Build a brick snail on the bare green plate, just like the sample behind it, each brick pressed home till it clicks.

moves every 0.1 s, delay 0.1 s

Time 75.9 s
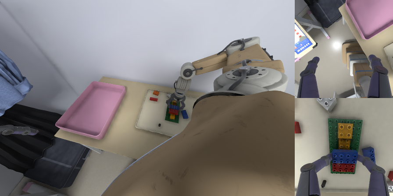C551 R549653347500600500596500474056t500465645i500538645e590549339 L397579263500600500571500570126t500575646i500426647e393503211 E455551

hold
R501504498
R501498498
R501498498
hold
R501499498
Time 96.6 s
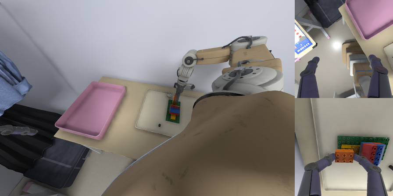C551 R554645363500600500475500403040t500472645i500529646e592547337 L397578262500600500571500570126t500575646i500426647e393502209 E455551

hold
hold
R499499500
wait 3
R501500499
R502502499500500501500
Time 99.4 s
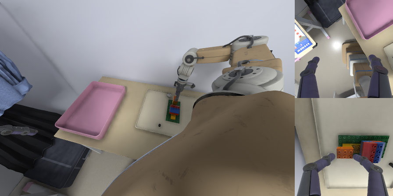C551 R553642366499600499467499406037t500473645i500527645e591547338 L397578262500600500571500570126t500575646i500426647e393502209 E455551

R489505524500529499500
R488513525501531499500e473515514
R488517523501530499500i500506501e472515512
R491516518501523500500e477512509
R495514511501515500500t500499500e483512505
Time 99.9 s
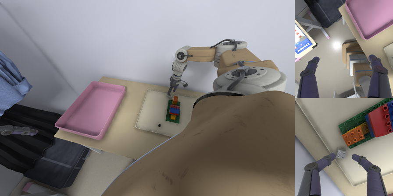C551 R547648379500600499424499435043t500470646i500529647e578554344 L397579262500600500571500570126t500575646i500426647e393503209 E455551

R498507505501507500500e490507503
hold
R500498499501500500500
hold
R500499498
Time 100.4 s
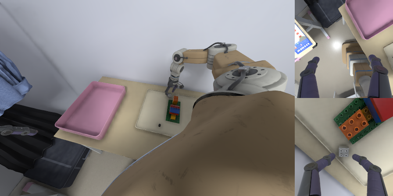C551 R547651381500600500418500443044t500469646i500530647e577556344 L397578262500600500571500570126t500575646i500426647e393502209 E455551

R500506499
R499512500
R499514499
R500513498t500506500i500495500
R500509498
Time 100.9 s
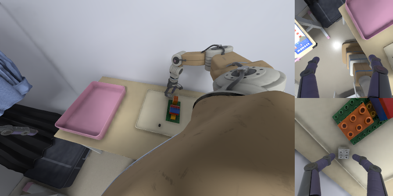C551 R546656381500600500418500443044t500469646i500530647e574559344 L397578262500600500571500570126t500575646i500426647e393502209 E455551

R500504498t500506500i500495500
Rt500506500i500495500
Rt500506500i500495500
R500498499t500506500i500495500
Rt500506498i500492498
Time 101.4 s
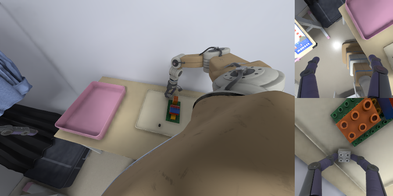C551 R546659381500600500418500443028t500479647i500524647e574560344 L397578262500600500571500570126t500575646i500426647e393502209 E455551

Rt500517493i500475490
Rt500526486i500461479
R500496498t500528485i500458476
R501487497t500528485i500457476
R501474495500498500500t500528486
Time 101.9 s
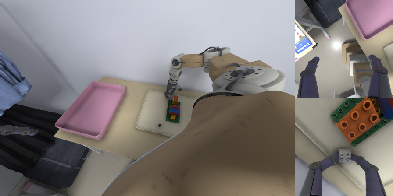C551 R547657381500600500418500443024t500481645i500523646e575559344 L397578262500600500571500570126t500575646i500426647e393502209 E455551

R500461486500493500500
R501454474500487500500
R503458458499479500500
R503468446498472501500
R503481440498469501500
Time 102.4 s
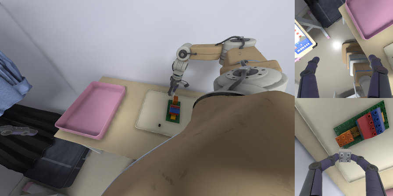C551 R547637365499600500439500421024t500481645i500523646e589547339 L397578262500600500571500570126t500575646i500426647e393502209 E455551

R504493440498469500500
R503503450498474500500
R502509464498482500500
R501510480498490500500
R500508493
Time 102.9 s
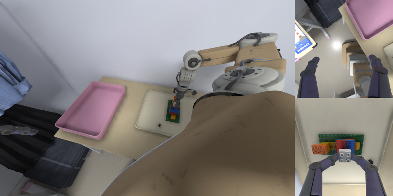C551 R548639343500600498475498403024t500481645i500523646e594544335 L397578263500600500571500570126t500575646i500426647e393502210 E455551

R500504498
hold
hold
R501501499
R501504500499501501500
R501504499
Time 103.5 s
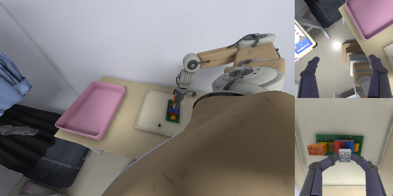C551 R548641343499600497475497403024t500481645i500523646e594545335 L397578263500600500571500570126t500575646i500426647e393502209 E455551

R501503499
R500502499
R500501499
R500503498
R500506498
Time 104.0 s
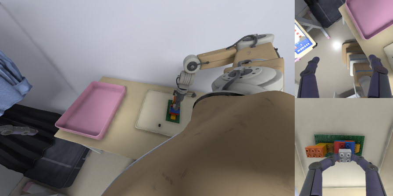C551 R549642343499600496475496403024t500482645i500523646e594545336 L397578263500600500571500570126t500575646i500426647e393502210 E455551

R500509498
R500510498t500527487
R500509498t500527486i500458477
hold
hold
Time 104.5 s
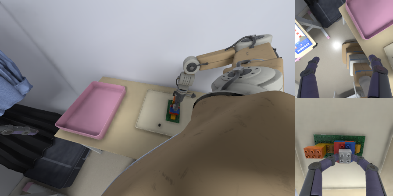C551 R549644344499600497475497403024t500482644i500523645e594546336 L397579263500600500571500570126t500575646i500426647e393503211 E455551

hold
R500503498t500521491i500467486
R500498498t500507498i500487497
R500498498t500499500i500501500
R500497498t500497500i500502500
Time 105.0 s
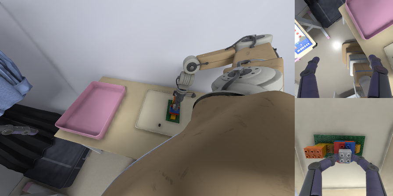C551 R549643343499600496475496403026t500481645i500524646e594545336 L397578263500600500571500570126t500575646i500426647e393502210 E455551

R499489497t500496500i500504500
R496482495t500500501i500497500
R485482485t500511497i500483495
R474488474501499499500t500521492i500468487
R465501465t500497501i500501501
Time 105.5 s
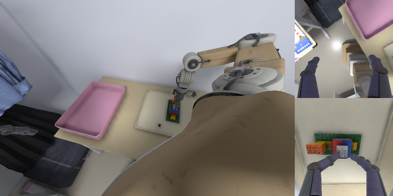C551 R544637339499600497475497403016t500484644i500517644e591547338 L397578263500600500571500570126t500575646i500426647e393502209 E455551

R459513460501499500500t500489504e451530523
R459521459502499500500e440530523
R463523463502499499500e435525519
R473521472e447517510
R484517482501500500500e466510504
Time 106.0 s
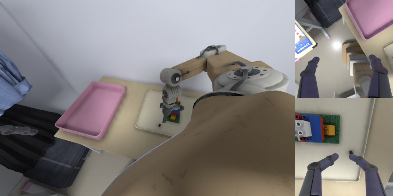C551 R524647319500600500477500403027t500478646i500522646e562561348 L398578263500600500571500570126t500575646i500426647e393502209 E455551

R493510490e483506501
hold
hold
hold
R499506499e498500500
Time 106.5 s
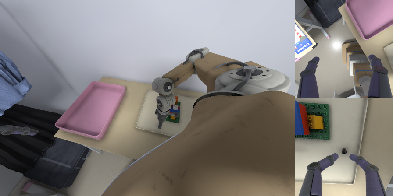C551 R521651316500600500477500403028t500477646i500522646e558562348 L398578263500600500571500570126t500575646i500426647e393502209 E455551

R499513499e496501500
R499515499e497504499
R500513498t500505500i500495500
R501509498i500491500
R500504499t500505500i500496500
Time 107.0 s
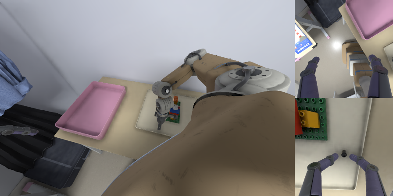C551 R521658316500600500477500403024t500480646i500520646e557565347 L398579263500600500571500570126t500575646i500426647e393502209 E455551

R500501499t500505500i500496500
Rt500502500
Rt500506498i500490497
Rt500502499i500497499
Rt500508497i500490496
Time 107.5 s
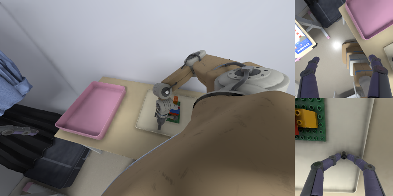C551 R521659316500600500477500403012t500485646i500514646e557565347 L398579263500600500571500570126t500575646i500426647e393502210 E455551

Rt500513495i500483493
R500497500t500515494i500480491
R503488503i500480491
R508477509
R518469522
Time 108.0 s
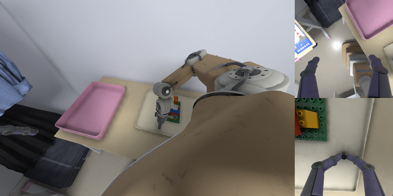C551 R522656317500600500477500403010t500487645i500514646e560562348 L398579263500600500571500570126t500575646i500426647e393502209 E455551

R527464535
R532465542
R535468546
R537471549500501500500
R539475550
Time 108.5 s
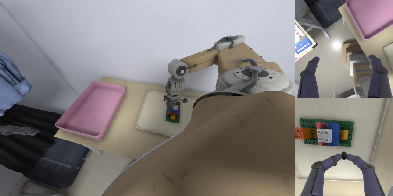C551 R537638339499600500477500403010t500487645i500514646e588545340 L398579263500600500571500570126t500575646i500426647e393503209 E455551

R538484549500501499500
R535494546
R527507535
R516517520
R506516508
